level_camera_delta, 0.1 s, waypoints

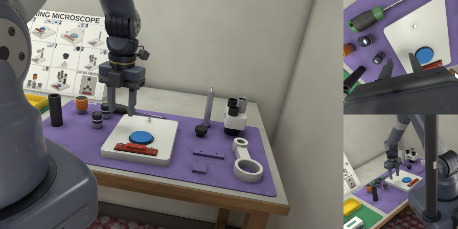R -107 318 675, 0 100 0, 96 0 -29, 46. Base. Camera 1177, 4 43 90, 100 -9 0

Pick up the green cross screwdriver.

R493496543501431500500 B500500500
